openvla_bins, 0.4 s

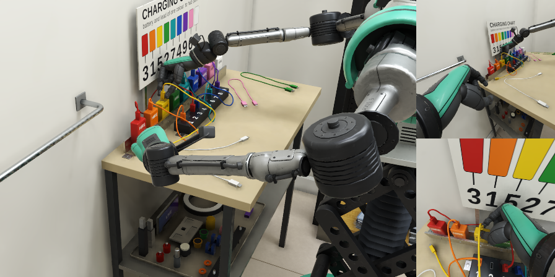R -135 -139 1503, -36 93 4, -84 -34 41, 1, tips 13 35 125, 18 57 127, 7 45 62, -10 43 56, -22 41 50. L -90 35 1100, 17 38 91, 52 75 -41, 15, tips 15 -26 124, 15 -68 125, 6 -43 74, -10 -40 66, -21 -39 59. Base. Camera 744, 4 -87 -50

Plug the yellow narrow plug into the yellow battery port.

128 131 130 127 124 126 0 128 135 124 129 121 123 128 128 129 128 128 128 128 128 128 128 128 128 128 128 128 40 128 128 128 128 128 128 128 128 128 128 128 128 128 128 128 128 128 128
